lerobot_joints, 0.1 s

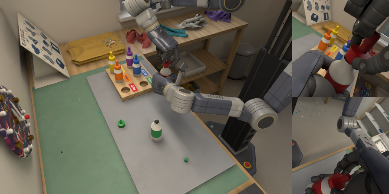R joints 37 86 -74 78 121 -96 -76, 449 -114 277, 0 4 -100, -53 85 3, 24, tips 15 27 124, 24 67 125, 6 66 125, -10 43 56, -22 42 50. L joints -6 36 -18 69 77 -82 2, 436 -128 187, -68 -58 -44, -66 76 1, 18, tips 14 -28 124, 24 -58 125, 7 -64 125, -11 -44 56, -22 -42 51. Torso joints 630. Base. Camera 805 423 731, -31 -63 -71, -89 45 -1
{"right_j1.pos": 37.4, "right_j2.pos": 86.0, "right_j3.pos": -74.0, "right_j4.pos": 77.9, "right_j5.pos": 121.1, "right_j6.pos": -96.1, "right_j7.pos": -76.1, "right_grip.pos": 25, "right_thumb_x.pos": 14.5, "right_thumb_y.pos": 27.3, "right_thumb_z.pos": 123.8, "right_index_x.pos": 24.5, "right_index_y.pos": 66.8, "right_index_z.pos": 124.7, "right_middle_x.pos": 6.3, "right_middle_y.pos": 66.3, "right_middle_z.pos": 125.0, "right_ring_x.pos": -10.0, "right_ring_y.pos": 42.9, "right_ring_z.pos": 55.6, "right_little_x.pos": -22.0, "right_little_y.pos": 42.0, "right_little_z.pos": 50.5, "left_j1.pos": -5.8, "left_j2.pos": 36.3, "left_j3.pos": -18.0, "left_j4.pos": 69.1, "left_j5.pos": 76.9, "left_j6.pos": -82.4, "left_j7.pos": 2.1, "left_grip.pos": 19, "left_thumb_x.pos": 14.2, "left_thumb_y.pos": -27.9, "left_thumb_z.pos": 123.5, "left_index_x.pos": 23.7, "left_index_y.pos": -58.2, "left_index_z.pos": 124.8, "left_middle_x.pos": 6.7, "left_middle_y.pos": -64.0, "left_middle_z.pos": 124.9, "left_ring_x.pos": -10.5, "left_ring_y.pos": -43.7, "left_ring_z.pos": 55.8, "left_little_x.pos": -22.0, "left_little_y.pos": -41.6, "left_little_z.pos": 50.7, "t1.pos": 629.6, "forward.pos": 0.0, "left.pos": 0.0, "turn_left.pos": 0.0}

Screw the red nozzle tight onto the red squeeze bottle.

{"right_j1.pos": 37.4, "right_j2.pos": 86.0, "right_j3.pos": -74.0, "right_j4.pos": 77.8, "right_j5.pos": 121.1, "right_j6.pos": -96.1, "right_j7.pos": -76.1, "right_grip.pos": 9, "right_thumb_x.pos": 15.7, "right_thumb_y.pos": 48.8, "right_thumb_z.pos": 116.9, "right_index_x.pos": 22.4, "right_index_y.pos": 56.0, "right_index_z.pos": 120.9, "right_middle_x.pos": 6.3, "right_middle_y.pos": 55.3, "right_middle_z.pos": 120.8, "right_ring_x.pos": -10.2, "right_ring_y.pos": 43.1, "right_ring_z.pos": 55.5, "right_little_x.pos": -21.6, "right_little_y.pos": 42.0, "right_little_z.pos": 50.4, "left_j1.pos": -5.8, "left_j2.pos": 36.3, "left_j3.pos": -18.0, "left_j4.pos": 69.2, "left_j5.pos": 76.9, "left_j6.pos": -82.4, "left_j7.pos": 2.1, "left_grip.pos": 3, "left_thumb_x.pos": 14.3, "left_thumb_y.pos": -34.7, "left_thumb_z.pos": 122.3, "left_index_x.pos": 23.2, "left_index_y.pos": -55.4, "left_index_z.pos": 124.3, "left_middle_x.pos": 6.4, "left_middle_y.pos": -61.0, "left_middle_z.pos": 123.8, "left_ring_x.pos": -10.7, "left_ring_y.pos": -43.6, "left_ring_z.pos": 55.4, "left_little_x.pos": -21.5, "left_little_y.pos": -41.6, "left_little_z.pos": 50.7, "t1.pos": 629.6, "forward.pos": 0.0, "left.pos": 0.0, "turn_left.pos": 0.0}
